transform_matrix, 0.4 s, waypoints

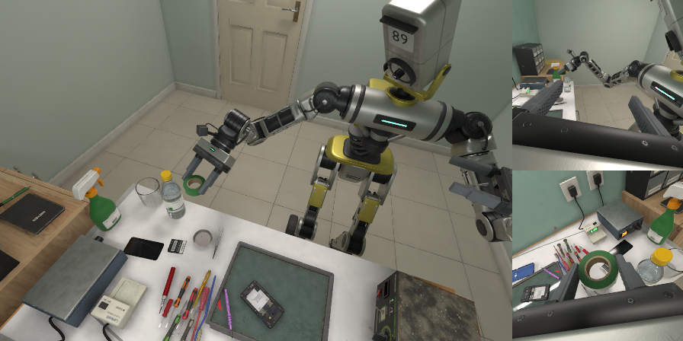R 478 -506 253, 75 -31 -58, -37 -93 1, 59. L 372 84 429, -26 -96 -7, -95 27 -13, 110. Camera 848 -242 780, -67 -17 -73, -31 95 7
right matrix: 0.544 -0.374 0.751 0.478 -0.214 -0.927 -0.307 -0.506 0.811 0.006 -0.585 0.253; gripper: 0.059
left matrix: -0.147 -0.954 -0.260 0.372 -0.034 0.267 -0.963 0.084 0.989 -0.133 -0.072 0.429; gripper: 0.110

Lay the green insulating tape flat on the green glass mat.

right matrix: 0.583 -0.010 0.812 0.512 -0.004 -1.000 -0.009 -0.359 0.812 0.002 -0.583 0.210; gripper: 0.047
left matrix: -0.147 -0.955 -0.259 0.372 -0.034 0.267 -0.963 0.084 0.989 -0.133 -0.072 0.429
